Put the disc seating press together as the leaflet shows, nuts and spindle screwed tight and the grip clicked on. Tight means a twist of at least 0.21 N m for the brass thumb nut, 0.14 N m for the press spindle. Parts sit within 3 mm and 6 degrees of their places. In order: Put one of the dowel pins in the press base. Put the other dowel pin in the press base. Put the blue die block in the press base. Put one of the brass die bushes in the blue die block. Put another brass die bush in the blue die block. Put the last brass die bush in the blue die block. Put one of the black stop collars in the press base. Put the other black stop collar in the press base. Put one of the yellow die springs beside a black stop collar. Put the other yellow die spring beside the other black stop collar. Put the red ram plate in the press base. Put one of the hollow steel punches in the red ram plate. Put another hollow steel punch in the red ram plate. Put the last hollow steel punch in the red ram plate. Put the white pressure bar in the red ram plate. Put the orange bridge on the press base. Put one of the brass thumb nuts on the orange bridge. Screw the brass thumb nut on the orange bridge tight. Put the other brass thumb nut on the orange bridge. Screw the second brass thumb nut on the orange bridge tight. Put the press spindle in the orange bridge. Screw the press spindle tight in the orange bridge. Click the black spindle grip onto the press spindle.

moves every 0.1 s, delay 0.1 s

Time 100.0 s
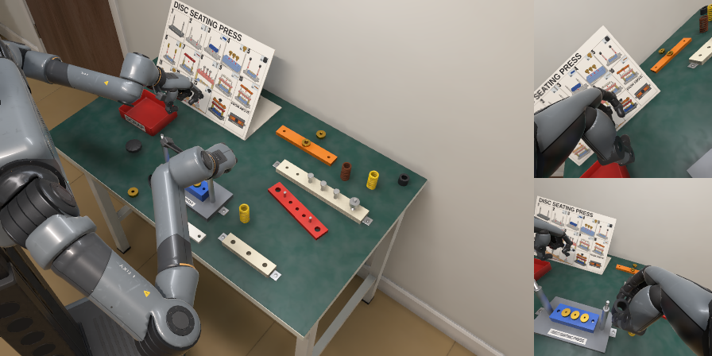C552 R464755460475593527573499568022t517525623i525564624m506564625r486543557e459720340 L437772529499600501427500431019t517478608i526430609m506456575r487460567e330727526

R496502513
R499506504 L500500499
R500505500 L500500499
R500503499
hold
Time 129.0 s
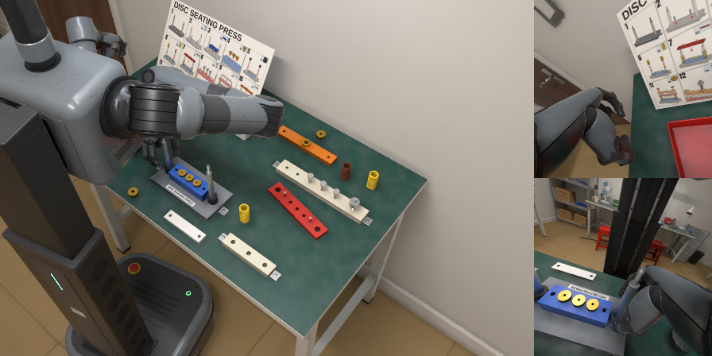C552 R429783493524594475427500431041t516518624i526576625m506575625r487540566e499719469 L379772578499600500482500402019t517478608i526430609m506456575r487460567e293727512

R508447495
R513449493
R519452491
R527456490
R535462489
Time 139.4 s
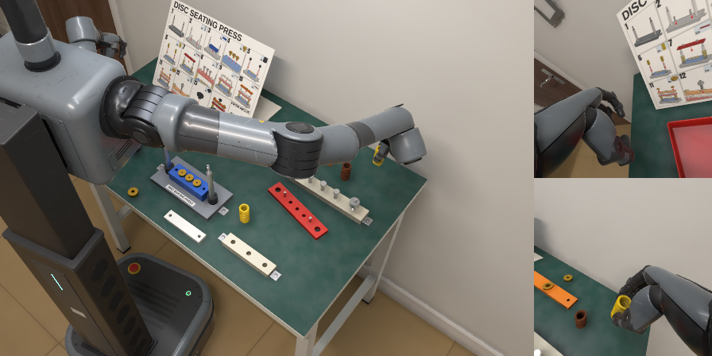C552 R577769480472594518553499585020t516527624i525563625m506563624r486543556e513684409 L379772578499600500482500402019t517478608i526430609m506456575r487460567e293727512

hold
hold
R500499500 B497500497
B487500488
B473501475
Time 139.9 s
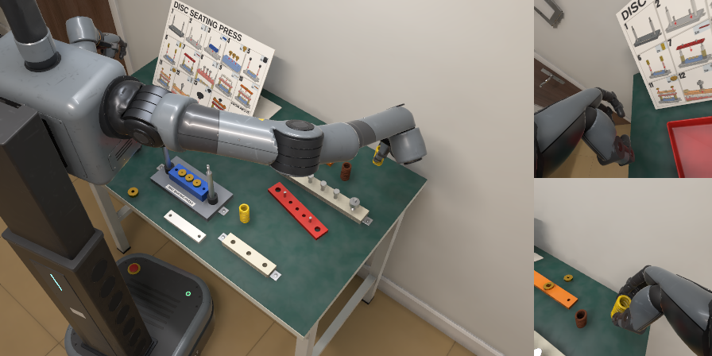C552 R577769478471594518553500585020t516527624i525563625m506563624r486543556e512683407 L380773577499600500481499402019t517478608i526430609m506456575r487460567e293727511

R498498495 L499497496 B460501463
R498497492 L499496494 B450502454
B443503449
R499498498 B440503446
B441503450
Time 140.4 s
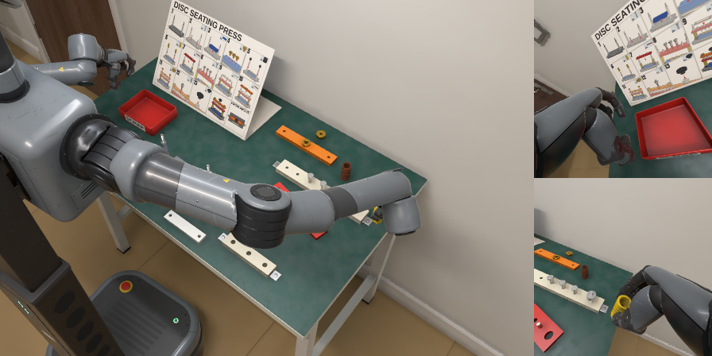C552 R569769426475594523566500575020t516527624i525563625m506563624r486543556e497683372 L389772554499600500466500406019t517478608i526430609m506456575r487460567e294727505

B446502455
B453502461
B464501470
R501501503 B477501481
L501502503
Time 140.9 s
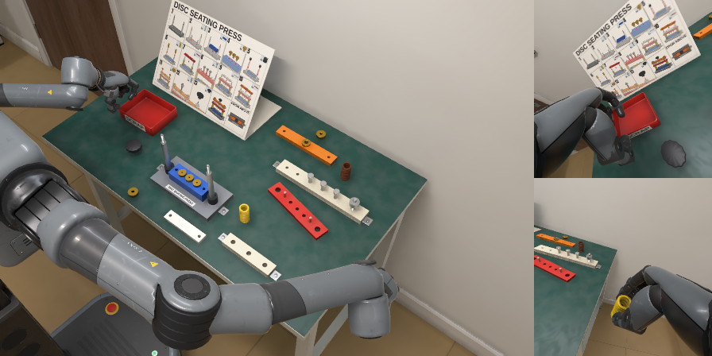C552 R551768375479594527577499564020t516527624i525563625m506563624r486543556e469683329 L393772530499600501452501412019t517478608i526430609m506456575r487460567e292727495

R503502506
hold
hold
hold
R498498497 L498498498
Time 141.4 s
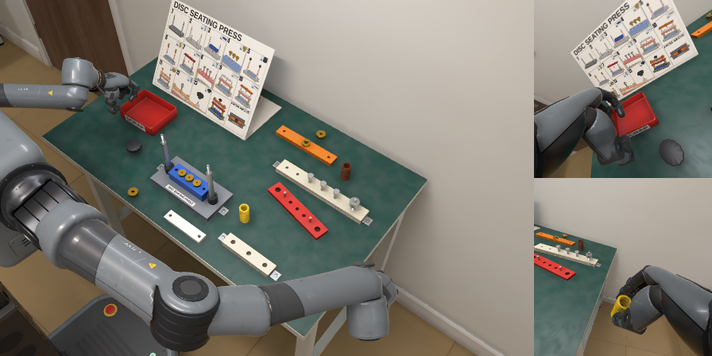C552 R552769377478594526576499565020t516527624i525563625m506563624r486543556e469684329 L393772531499600500453500412019t517478608i526430609m506456575r487460567e291727494

hold
hold
hold
hold
R498497507500499500500
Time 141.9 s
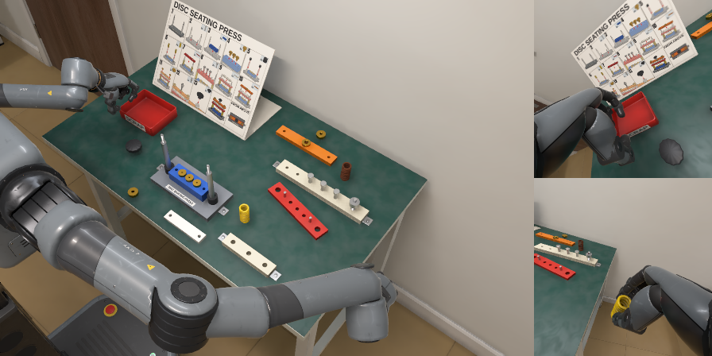C552 R552769377478594526576499565020t516527624i525563625m506563624r486543556e469683329 L393773531499600500452500412019t517478608i526430609m506456575r487460567e291727494

R497494516500498500500
R494492525500497500500
R491490533500495500500
R486486539500494500500
R481483543500493500500
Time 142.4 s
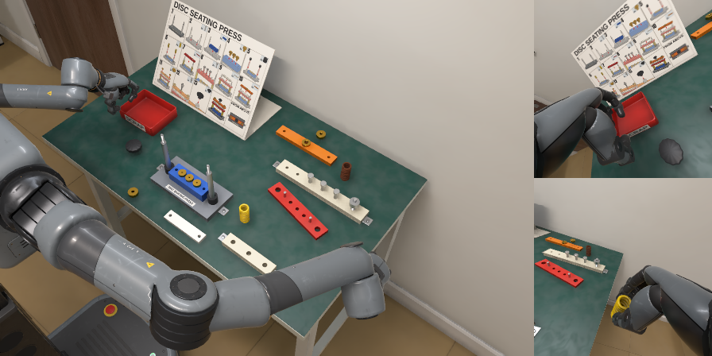C552 R548765389477594525572500569020t516527624i525563625m506563624r486543556e469682330 L393772531499600500452500412019t517478608i526430609m506456575r487460567e291727494

R476482544500491500500
R474480544500491500500
R473480542500491500500
R471480541501490501500
R470479539501490501500
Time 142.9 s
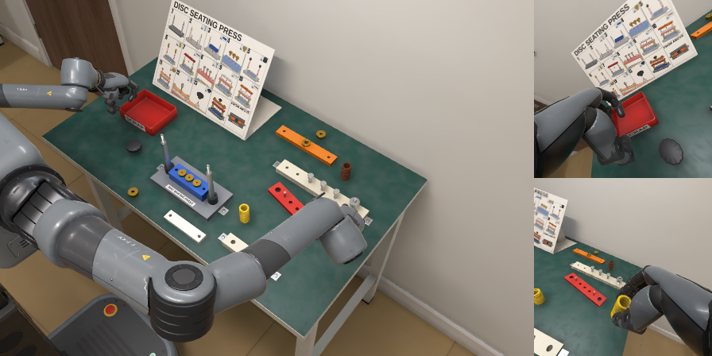C552 R532754414472594520558500581020t516527624i525563625m506563624r486543556e470676331 L393772531499600500452500412019t517478608i526430609m506456575r487460567e291727494

R469478538500490500500
R468478537500490500500
R466479537500490500500
R465479536500490500500e504498506
R465479535500491501500e505500507
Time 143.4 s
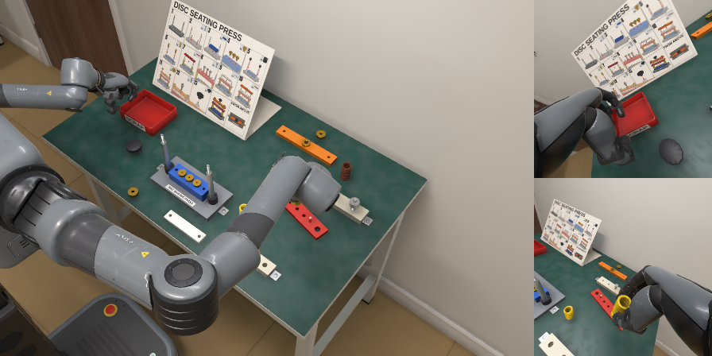C552 R514743434469594514542500591020t516527624i525563625m506563624r486543556e471675334 L393772531499600500452500412019t517478608i526430609m506456575r487460567e291727494

R464479534501492501500e505502507
R463479534501492501500e507504510
R463479533500493500500
R462480532500494500500
R461481531
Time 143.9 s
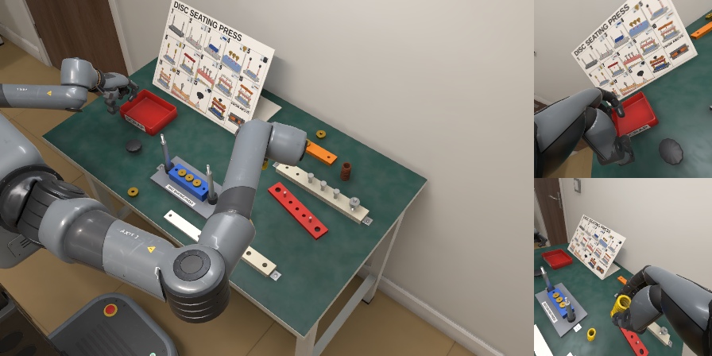C552 R494732452467594510530500596020t516527624i525563625m506563624r486543556e475677339 L393772531499600500452500412019t517478608i526430609m506456575r487460567e291727494

R460481531
R459482531
R459483530
R458485529
R457487529
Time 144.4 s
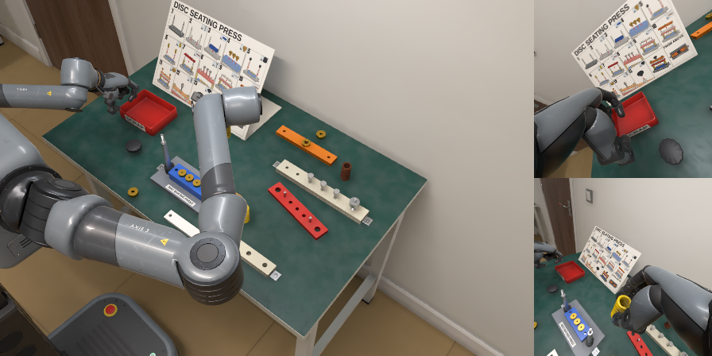C552 R474723466467594510529500596020t516527624i525563625m506563624r486543556e478681346 L393772531499600500452500412019t517478608i526430609m506456575r487460567e291727494

R456489529
R456492528
R455497528e508510537
R455502527e505512541
R456511525e502517539
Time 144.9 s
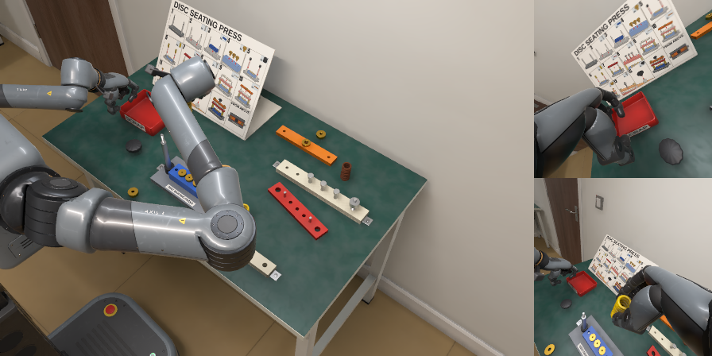C552 R447720483467594510529500596020t516527624i525563625m506563624r486543556e484689369 L393772531499600500452500412019t517478608i526430609m506456575r487460567e291727495

R459521523e498522538
R467533518
R475540513
R484543508
R491540504
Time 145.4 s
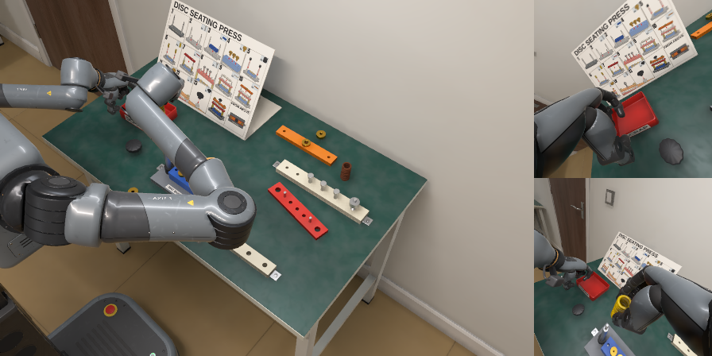C552 R431735492467594510529500596020t516527624i525563625m506563624r486543556e482700382 L393772531499600500452500412019t517478608i526430609m506456575r487460567e291727494

R496533501
R498527500
R499519500
R500512500
R500506500
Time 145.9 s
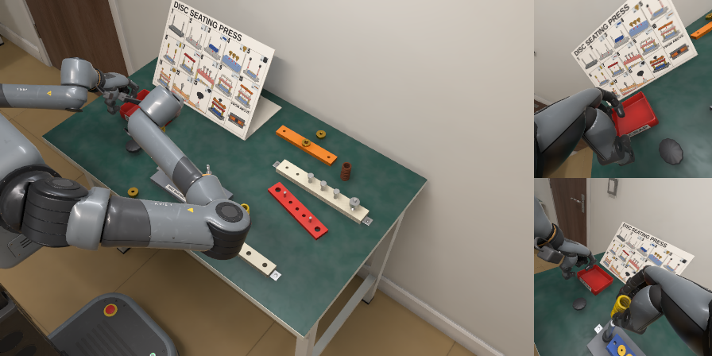C552 R429751493467594511529500596020t516527624i525563625m506563624r486543556e478710382 L393772531499600500452500412019t517478608i526430609m506456575r487460567e291727494

R500503500
hold
hold
hold
R500501500499500498500
R500503500498500496500e501495507
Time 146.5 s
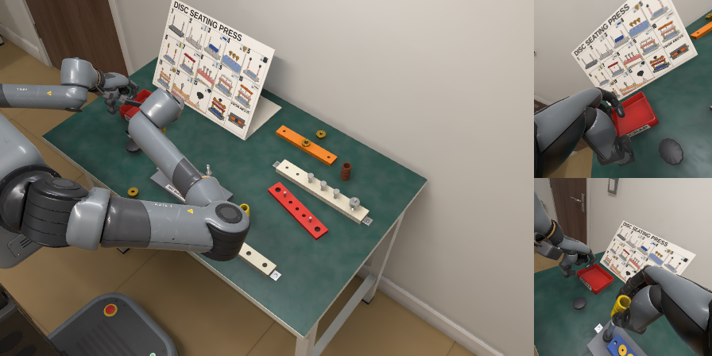C552 R429752493468594510529500596020t516527624i525563625m506563624r486543556e478711382 L393772531499600500452500412019t517478608i526430609m506456575r487460567e291727494

R500508500498500497500
R500512500
R499515500
R499514500
R500512500
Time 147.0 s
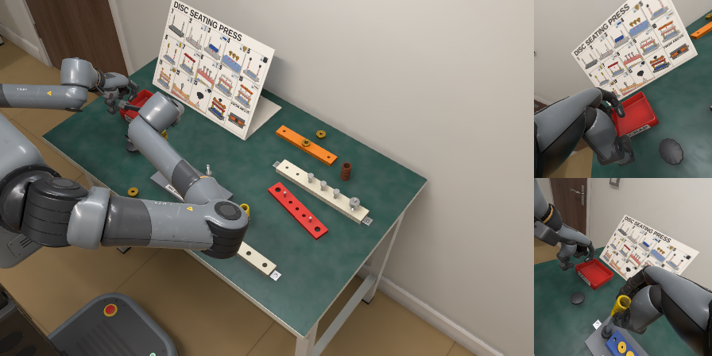C552 R429757493470595508529501596020t516527624i525563625m506563624r486543556e478712384 L393772531499600500452500412019t517478608i526430609m506456575r487460567e291727494

R500508500
R500506500
R500505500
R500503500
R500502499
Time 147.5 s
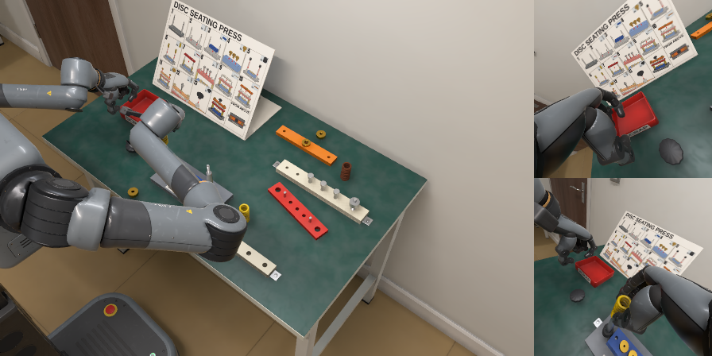C552 R429762493470595508529501596020t516527624i525563625m506563624r486543556e477714383 L393772531499600500452500412019t517478608i526430609m506456575r487460567e291727494

hold
hold
R500499500
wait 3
R500510499501500501500
R501521499
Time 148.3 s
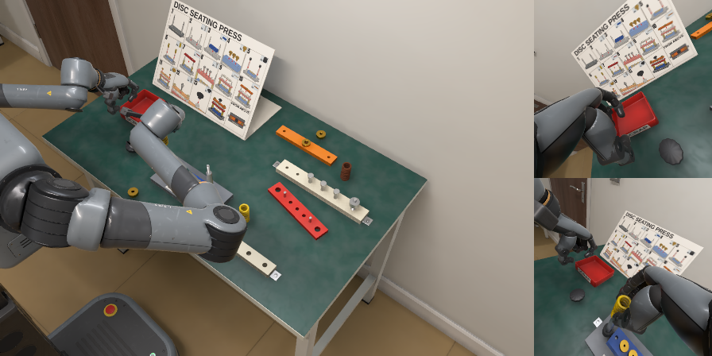C552 R429764493470595509529500596020t516527624i525563625m506563624r486543556e476715383 L393772531499600500452500412019t517478608i526430609m506456575r487460567e291727494

R501528499
R500530499
R500531499
R501530500e493511499
R501526500e494509500
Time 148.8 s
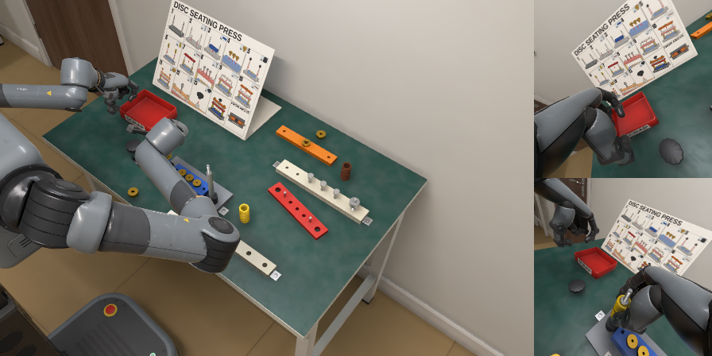C552 R429780493469595509529500596020t516527623i525563625m506564624r486543556e472723382 L393772531499600500452500412019t517478608i526430609m506456575r487460567e291727494

R500520499e494509499
R500513499e496507499
R501508500e498503499
R501504500
hold
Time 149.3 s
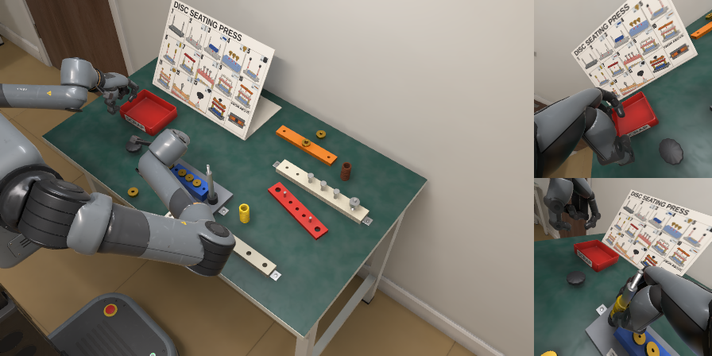C552 R429787492469595509529500596020t517527623i525563625m506564624r486543556e470726381 L393772531499600500452500412019t517478608i526430609m506456575r487460567e291727494

R500501499
hold
R501500500
hold
Rt501511497i499493498m500496498
Rt500504499i500498499m500499499
Rt500499500i500501500m500501500
Rt500499500i500501500m500501500
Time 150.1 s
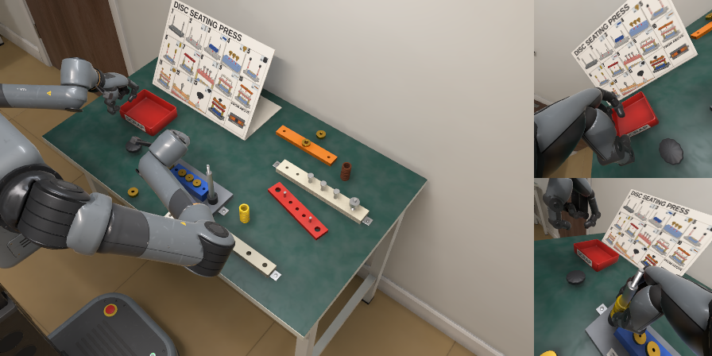C552 R429787492469595509529500596022t516526623i525564625m506564624r486543556e470726381 L393772531499600500452500412019t517478608i526430609m506456575r487460567e291727494

Rt500498500i500502500m500502500
Rt500498500i500502500m500503500
Rt500495500i501507500m500506500r500499502
Rt500493500i501510499m500509500r500499505
Rt500495500i501508499r500499505
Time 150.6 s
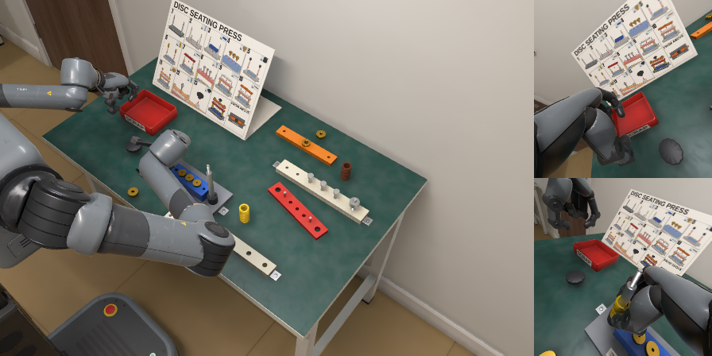C552 R429787492469595509529500596032t516522624i526570625m506569624r486542557e470726381 L393772531499600500452500412019t517478608i526430609m506456575r487460567e291727494

Rt500498500i500503499r500499505
Rr500499505
Rr500499505
hold
hold
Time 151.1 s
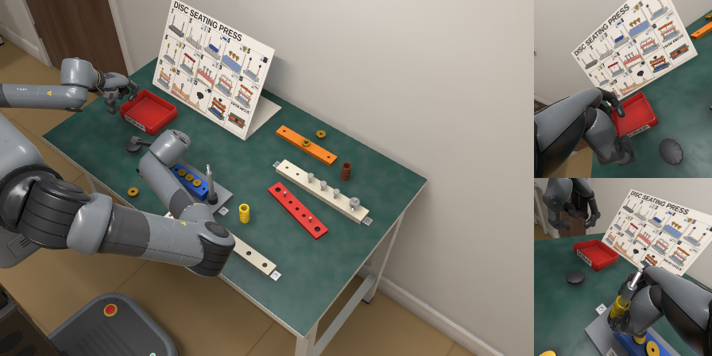C552 R429787492469595509529500596041t516518624i526575624m506575624r487541565e470726381 L393772531499600500452500412019t517478608i526430609m506456575r487460567e291727494

hold
hold
R499500500
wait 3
R500492500
R500483500
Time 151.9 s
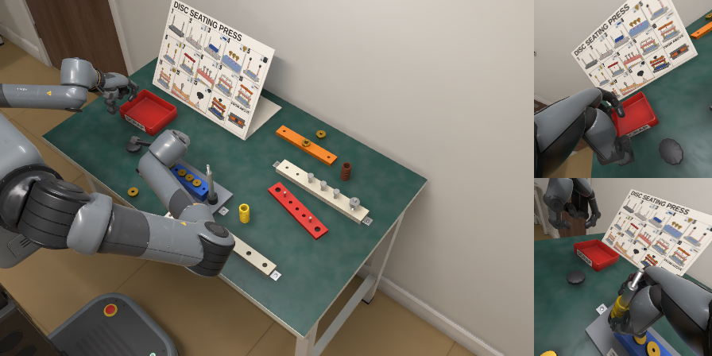C552 R429786492469595509529500596041t516518624i526575624m506575624r487541566e470725381 L393772531499600500452500412019t517478608i526430609m506456575r487460567e291727494

R502474500
R507470499
R523472498
R540479497e516472489
R549487496500500501500e515471487
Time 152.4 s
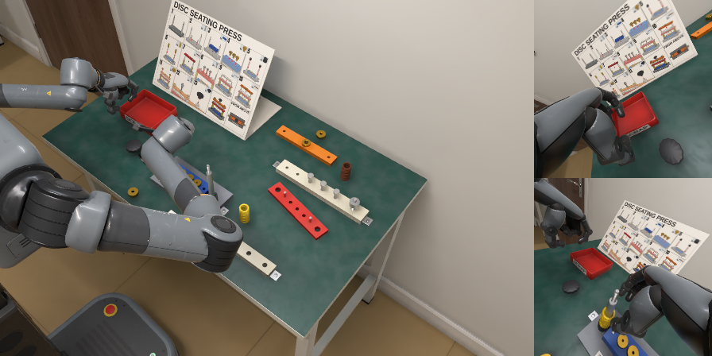C552 R439772492470595509529500596041t516518624i526575624m506575624r487541566e476716379 L393772531499600500452500412019t517478608i526430609m506456575r487460567e291727494

R552493495e512473487
R552498492501500501500e509476487
R551500489
R549503483
R546506477
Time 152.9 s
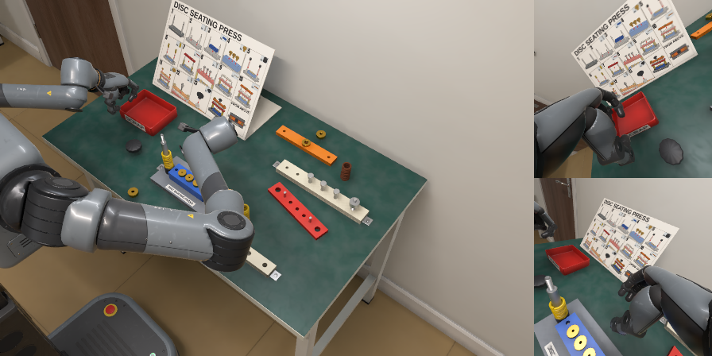C552 R464771488468594510529499596041t516518624i526575624m506575624r487541566e481705373 L393772531499600500452500412019t517478608i526430609m506456575r487460567e291727494

R541509469
R534510462
R525512457
R517513455
R511513458
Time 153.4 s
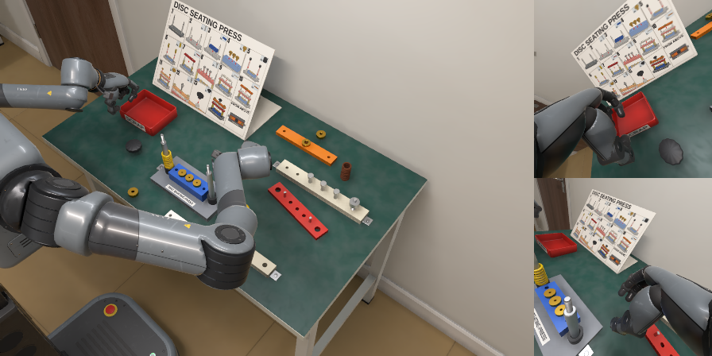C552 R483776469468594510529499596041t516518624i526575624m506575624r487541566e482696360 L393772531499600500452500412019t517478608i526430609m506456575r487460567e291727494

R506513462
R502514470
R500514479
R500512489e500498499
R500509496e501499502
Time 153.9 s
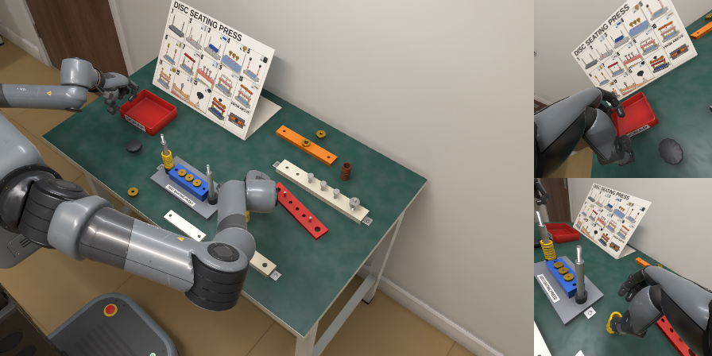C552 R485783453468594510529500596041t516518624i526575624m506575624r487541566e479692349 L393772531499600500452500412019t517478608i526430609m506456575r487460567e291727494

R500505499e500502501
hold
R500501500
hold
hold
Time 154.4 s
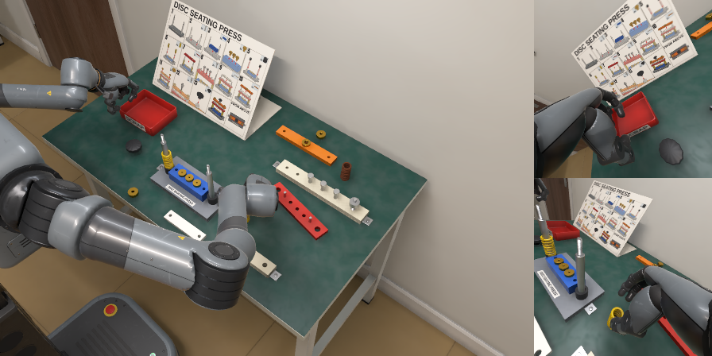C552 R485785452468594510529500596041t516518624i526575624m506575624r487541566e479693350 L393772531499600500452500412019t517478608i526430609m506456575r487460567e291727494

hold
R499510500
R499521500500500501500
R500525499
R501522500
R500515500
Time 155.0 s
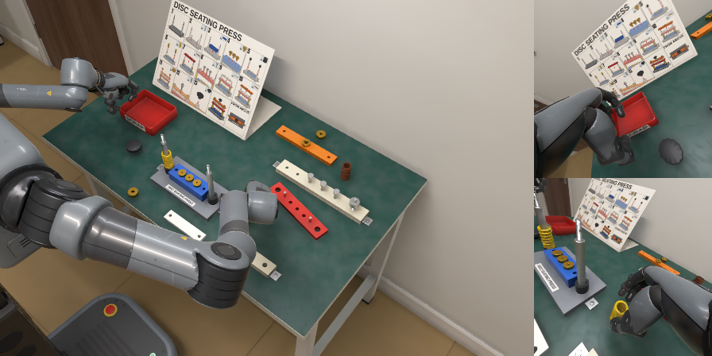C552 R485795452467594510529500596041t516518624i526575624m506575624r487541566e479698353 L393772531499600500452500412019t517478608i526430609m506456575r487460567e291727494

R500508500
R500504499
R500502499
R500501500
hold
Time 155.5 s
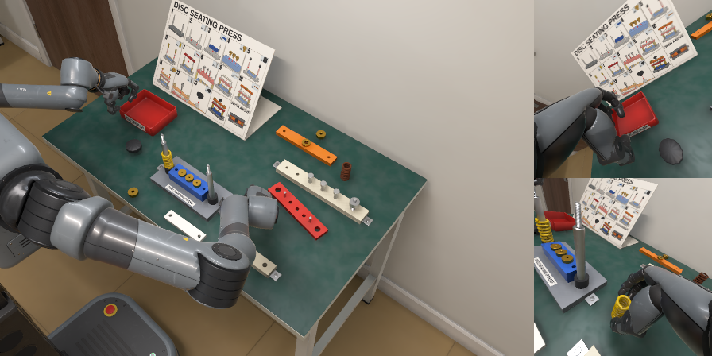C552 R485797452467594510529500596041t516518624i526575624m506575624r487541566e479700353 L393772531499600500452500412019t517478608i526430609m506456575r487460567e291727494

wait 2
Rt500505500i500496500m500496500
hold
Rt500505500m500496500
Rt500504500i500497500m500496500
Rt500504500i500497500m500496500
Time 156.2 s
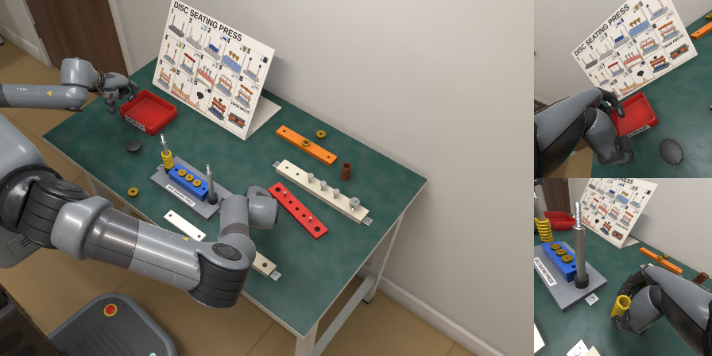C552 R485797452467594510529500596031t516523624i526571624m506571624r487541566e479700353 L393772531499600500452500412019t517478608i526430609m506456575r487460567e291727494

Rt500504500i500497500m500496500
Rt500504500i500497500m500496500
Rt500499500i500497500m500496500
Ri500497501m500501500
Ri500497501m500501500
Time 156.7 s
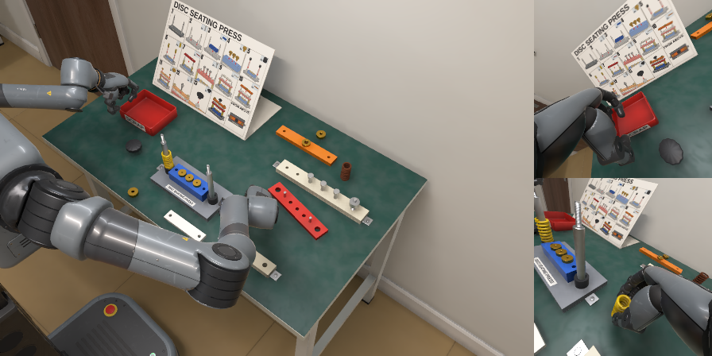C552 R485797452467594510529500596024t516526624i525567624m506566625r487541566e479700353 L393772531499600500452500412019t517478608i526430609m506456575r487460567e291727494

Ri500495500
Rt501505499i500498499m500498499
Rt501510498i500498499m500496499r500500498
Rt501508498r500500497
Ri500497499
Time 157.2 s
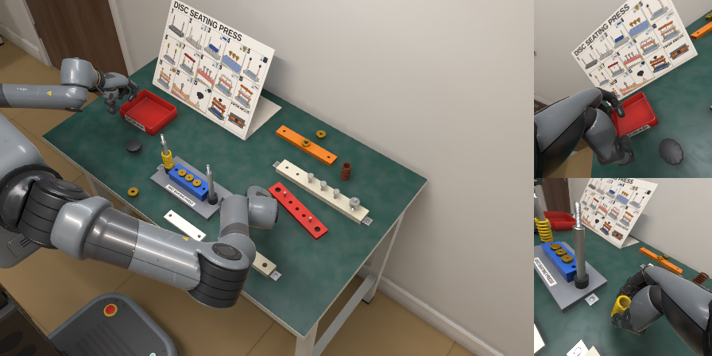C552 R485797452467594510529500596022t517527623i525565625m506566624r487541565e479700353 L393772531499600500452500412019t517478608i526430609m506456575r487460567e291727494

Rt500507499i500496499m500496499r500500497
Rt501508499i500495499r500500497
Rr500500497
Rt501509498m500496499r500500497
R500496500
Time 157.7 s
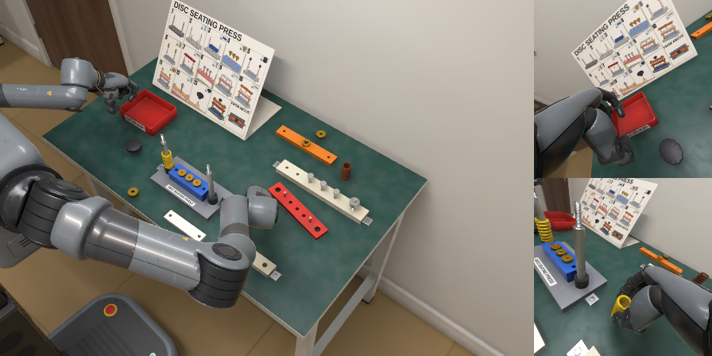C552 R485797452467594510529500596022t517527624i525565625m506565624r487541561e479700353 L393772531499600500452500412019t517478608i526430609m506456575r487460567e291727494

R500490500r500501497
R499481501500499500500
R498474501500497500500
R495467503500496500500i500495498m500495498r500501499
R491461506500495500500t501510497i500494498m500494498
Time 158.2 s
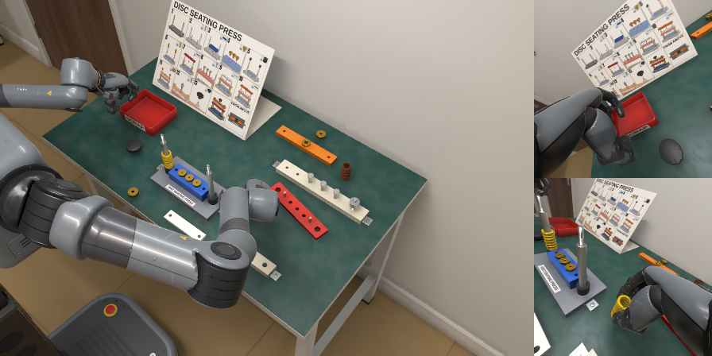C552 R484786452467594509526500597022t517527624i525565625m506565624r487542557e479694351 L393772531499600500452500412019t517478608i526430609m506456575r487460567e291727494

R487458508500494500500t501512497
R484456510501493500500t501513497i500494499m500494498
R482457511500493501500e501481499
R480458512500493501500e502482502
R479459513500493501500m500493497e501485503
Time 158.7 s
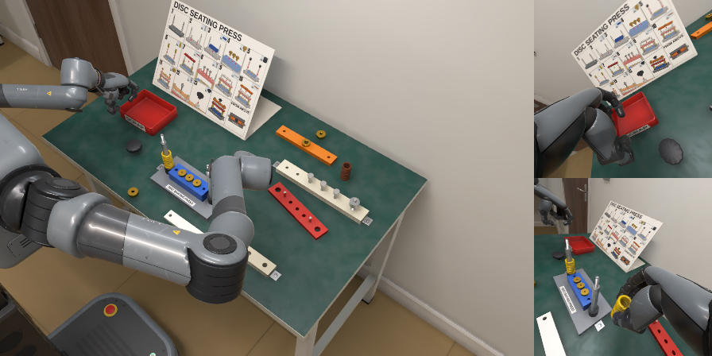C552 R475763458466594505514499599021t517528623i525565625m506565624r486542557e480683349 L393772531499600500452500412019t517478608i526430609m506456575r487460567e291727494

R479461513500493500500e501487503
R479466512500494500500
R480472512500495500500
R482484511500497501500
R486500509500498501500
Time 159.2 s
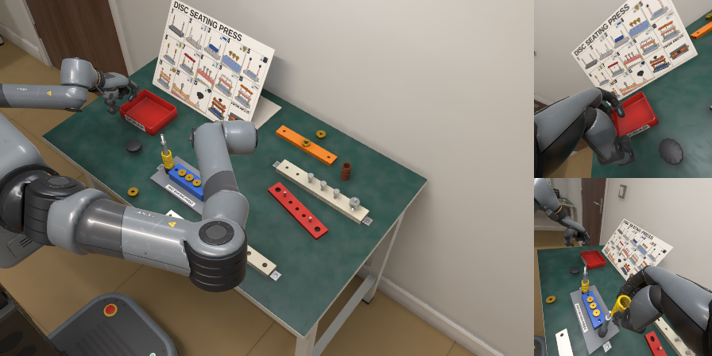C552 R465748463466594502504499600021t517528623i525565625m506565624r486542557e480679351 L393772531499600500452500412019t517478608i526430609m506456575r487460567e291727494

R492508506
R497509502
R499506500
R500504499
hold
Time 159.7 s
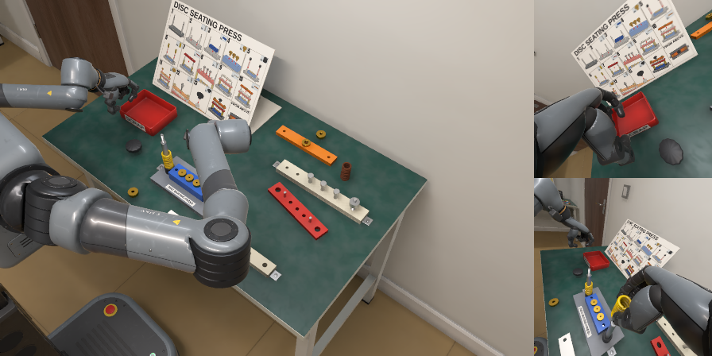C552 R462751465466594502503499600021t517528623i525565625m506565624r486542557e481682354 L393772531499600500452500412019t517478608i526430609m506456575r487460567e291727494

hold
R500500500
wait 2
R500500500500499499500
R499502500499499498500
R499507500499500498500
R499512500
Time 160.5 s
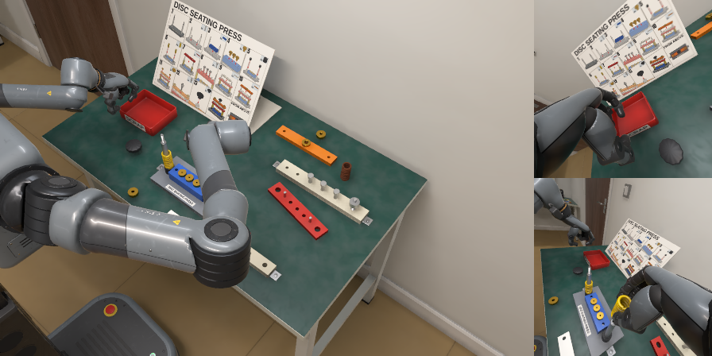C552 R462752465467594501502500600021t517528623i525565625m506565624r486542557e481682354 L393772531499600500452500412019t517478608i526430609m506456575r487460567e291727494

R500515500
R500515499
R500511499
R500508500
R500506500
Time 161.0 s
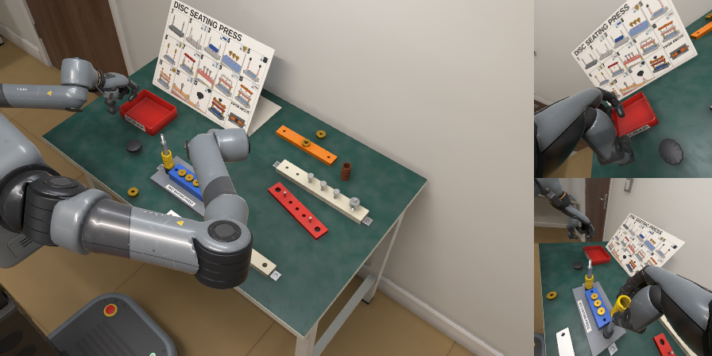C552 R462759465468595501503500600021t517528623i525565625m506565624r486542557e482686356 L393772531499600500452500412019t517478608i526430609m506456575r487460567e291727494

R500505500
R500503500
R500502500
hold
hold
